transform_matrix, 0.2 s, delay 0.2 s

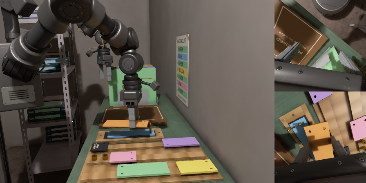R 410 -483 84, 0 0 -100, -58 -81 0, 57. L 455 -48 191, 0 0 -100, 0 100 0, 110. Base. Camera 87 -1175 349, 43 88 -20, 89 -45 -4
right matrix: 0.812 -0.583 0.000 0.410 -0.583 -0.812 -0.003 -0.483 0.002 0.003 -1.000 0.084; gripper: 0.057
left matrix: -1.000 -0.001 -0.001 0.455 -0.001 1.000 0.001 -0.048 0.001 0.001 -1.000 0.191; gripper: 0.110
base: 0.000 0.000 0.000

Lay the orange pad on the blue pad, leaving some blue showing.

right matrix: 0.913 -0.407 0.002 0.420 -0.407 -0.913 -0.001 -0.475 0.002 0.000 -1.000 0.083; gripper: 0.047
left matrix: -1.000 -0.001 -0.001 0.455 -0.001 1.000 0.001 -0.048 0.001 0.001 -1.000 0.192
